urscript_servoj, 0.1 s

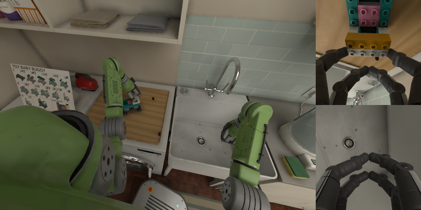R joints 0 -12 79 46 120 149 -68, 511 -180 67, 0 0 -100, -99 -13 0, 0, tips 18 -5 146, 18 8 146, -18 7 146, -18 -6 146. L joints 34 2 71 46 143 150 -40, 531 405 129, 27 -28 -92, 71 70 -1, 59, tips 18 36 146, 18 -39 146, -18 -5 147, -18 7 146. Torso joints 690. Base. Camera 103 56 683, 58 26 -77, 43 -90 1
servoj([0.0002, -0.2063, 1.3717, 0.8091, 2.0958, 2.5975, -1.1899]) # right
rq_move(255) # right
set_thumb([0.018, -0.005, 0.146]) # right
set_index([0.018, 0.008, 0.146]) # right
set_middle([-0.018, 0.007, 0.146]) # right
set_ring([-0.018, -0.006, 0.146]) # right
servoj([0.6008, 0.0426, 1.2410, 0.8104, 2.4910, 2.6139, -0.7020]) # left
rq_move(135) # left
set_thumb([0.018, 0.036, 0.146]) # left
set_index([0.018, -0.039, 0.146]) # left
set_middle([-0.018, -0.005, 0.147]) # left
set_ring([-0.018, 0.007, 0.146]) # left
set_torso([0.690])
set_base([0.000, 0.000, 0.0000])

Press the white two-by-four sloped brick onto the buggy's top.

servoj([0.0006, -0.2066, 1.3709, 0.8098, 2.0965, 2.5970, -1.1897]) # right
set_thumb([0.018, -0.003, 0.145]) # right
set_index([0.018, 0.004, 0.145]) # right
set_middle([-0.018, 0.003, 0.144]) # right
set_ring([-0.018, -0.003, 0.144]) # right
servoj([0.6019, 0.0406, 1.2372, 0.8151, 2.4969, 2.6099, -0.6990]) # left
rq_move(132) # left
set_thumb([0.018, 0.038, 0.146]) # left
set_middle([-0.018, -0.006, 0.147]) # left
set_ring([-0.018, 0.008, 0.146]) # left
